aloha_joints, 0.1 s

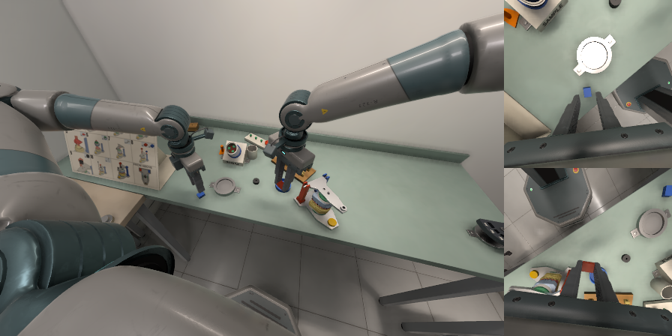R joints 118 0 -116 106 -67 59 -58, 477 92 122, 0 1 -100, 48 87 1, 26. L joints 115 77 -123 140 -93 80 39, 380 377 69, 0 0 -100, -39 -92 0, 36. Torso joints 658. Base. Head 25 47. Camera 127 37 563, 62 29 -73, 43 -90 0
[2.011, 1.341, -2.154, 2.442, -1.631, 1.397, 0.677, 0.28, 2.055, 0.001, -2.029, 1.843, -1.169, 1.037, -1.017, 0.20, 0.658, 0.000, 0.000, 0.000, 0.442, 0.817]

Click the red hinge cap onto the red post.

[2.012, 1.341, -2.154, 2.442, -1.630, 1.398, 0.676, 0.28, 2.098, 0.124, -2.049, 1.856, -1.118, 1.079, -1.010, 0.13, 0.658, 0.000, 0.000, 0.000, 0.441, 0.817]
